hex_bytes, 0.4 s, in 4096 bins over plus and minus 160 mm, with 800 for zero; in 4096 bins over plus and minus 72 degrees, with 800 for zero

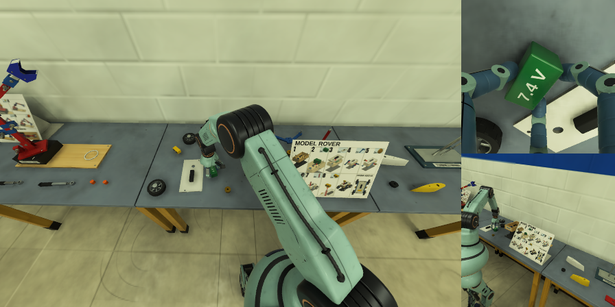R -108 738 470, 0 100 -1, -93 0 -38, 43, tips 0 -32 147, 24 16 146, -24 15 146. Base. Camera 767, 0 78 62, 100 0 0

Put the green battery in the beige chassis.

8008017B2800800800CCF8008008008008008007F27F480B800800800
